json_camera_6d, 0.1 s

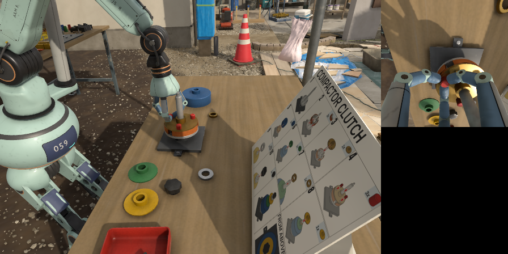R -64 -27 836, 15 87 47, 80 18 -58, 13, tips 0 -16 132, 12 6 131, -11 6 131. Base. Camera 480, -6 -85 -52
{"arm": {"position": [-0.064, -0.027, 0.836], "rotation": [0.584, -0.458, 0.670, 0.799, 0.176, -0.575], "gripper": 0.013, "thumb": [0.000, -0.016, 0.132], "index": [0.012, 0.006, 0.131], "middle": [-0.011, 0.006, 0.131]}, "base": [0.000, 0.000, 0.000]}

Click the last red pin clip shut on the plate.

{"arm": {"position": [-0.064, -0.029, 0.835], "rotation": [0.584, -0.458, 0.670, 0.799, 0.177, -0.575], "gripper": 0.000, "thumb": [0.000, -0.008, 0.127], "index": [0.004, 0.001, 0.126], "middle": [-0.004, 0.000, 0.125]}, "base": [0.000, 0.000, 0.000]}
